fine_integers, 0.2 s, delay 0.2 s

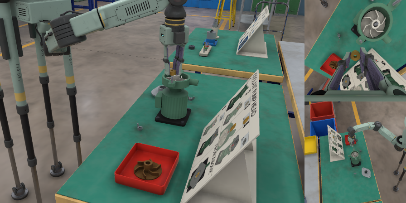R 793 65 242, 1 1 -100, 48 88 1, 25. Base. Camera 1318 -735 585, -54 71 -44, 79 62 3
79260,6487,24174,7826,30381,116,2488,0,0,0

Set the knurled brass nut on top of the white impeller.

76319,13033,26668,-4366,31041,12,1698,4,-6,0
